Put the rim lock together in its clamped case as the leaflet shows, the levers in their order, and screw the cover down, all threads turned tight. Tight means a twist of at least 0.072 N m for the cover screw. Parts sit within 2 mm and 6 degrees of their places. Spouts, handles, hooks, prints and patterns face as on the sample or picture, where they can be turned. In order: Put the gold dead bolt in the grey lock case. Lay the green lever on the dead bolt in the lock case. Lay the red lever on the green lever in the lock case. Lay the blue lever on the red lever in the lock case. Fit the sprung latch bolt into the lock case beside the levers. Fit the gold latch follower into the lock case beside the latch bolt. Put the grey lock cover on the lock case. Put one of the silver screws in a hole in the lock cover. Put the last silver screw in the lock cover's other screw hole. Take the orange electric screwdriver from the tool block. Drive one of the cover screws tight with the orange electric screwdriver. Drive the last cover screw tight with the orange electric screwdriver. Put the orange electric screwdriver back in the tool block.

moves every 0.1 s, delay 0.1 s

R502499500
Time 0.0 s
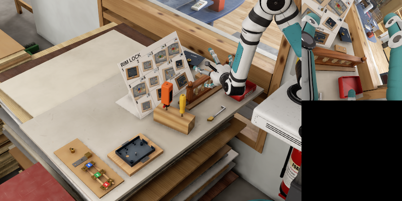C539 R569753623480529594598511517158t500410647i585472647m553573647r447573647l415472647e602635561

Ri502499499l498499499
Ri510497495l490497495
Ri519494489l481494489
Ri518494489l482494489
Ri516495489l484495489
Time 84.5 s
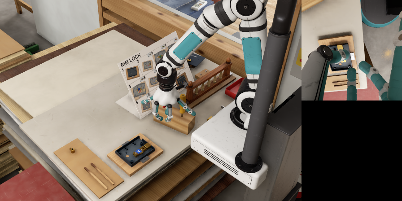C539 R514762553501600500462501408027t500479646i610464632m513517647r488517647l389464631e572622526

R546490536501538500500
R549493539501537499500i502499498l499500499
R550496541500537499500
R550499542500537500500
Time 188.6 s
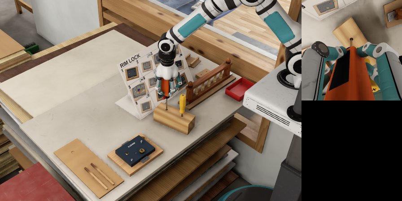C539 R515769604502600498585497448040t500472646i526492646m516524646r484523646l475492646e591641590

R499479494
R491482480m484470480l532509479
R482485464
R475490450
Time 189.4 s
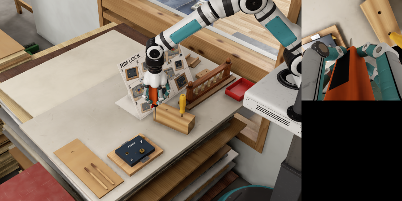C539 R500761574502600499585498448040t500472646i526491646m516523646r484523646l475492646e587644578

R471502442i467509478m485470481r515472482
R471504442500500501500
R472506443
R473508445500500501500
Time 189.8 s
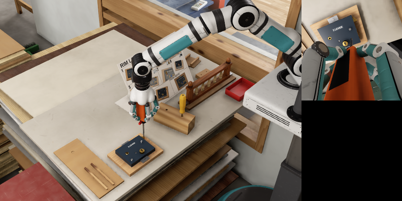C539 R487763550501600500585499448040t500472646i526491646m517523646r484523646l475492646e578654567

R474511448500500502500
R481514461
R490515477
R497510491
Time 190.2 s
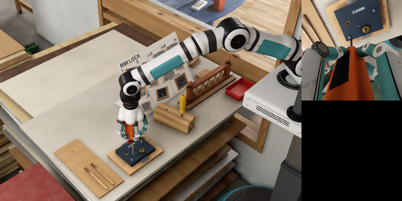C539 R477769530500600501585500448040t500472646i526491646m516523646r484523646l475492646e571670557

hold
Ri466509477m485471481r514472482
hold
hold
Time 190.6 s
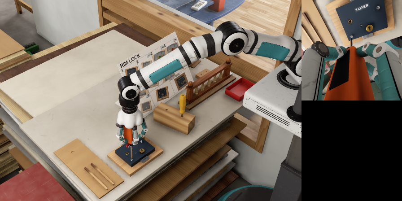C539 R477772529500600500585500448040t500472646i526491646m516523646r484523646l475492646e569673556

R501499501499500500500
R501501503498500500500
R502502503
R502502503m486471482r513472483l532508479
R502501501500500500500
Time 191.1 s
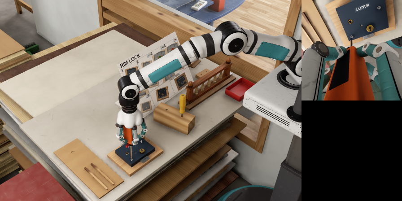C539 R477773529500600498585499448040t500472646i526491646m516523646r484523646l475492646e569673556

R502502500
R502503500
R502504500
R502504500
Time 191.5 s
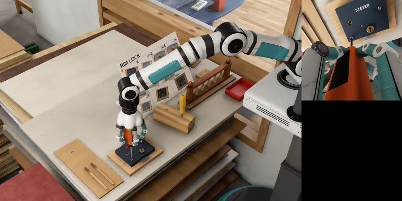C539 R476774530500600498585499448040t500472646i526491646m516523646r484523646l475491646e569674556

R502506500
R502508500
R503509500
hold
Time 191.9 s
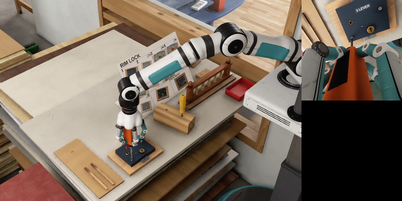C539 R476774530500600498585499448040t500472646i526491645m516523646r484523646l475491646e568675556

R503509501t500527485i467509478m487471483r512472484l533508478
Ri468511479m480472479r519472479l531510479
R503509501
hold
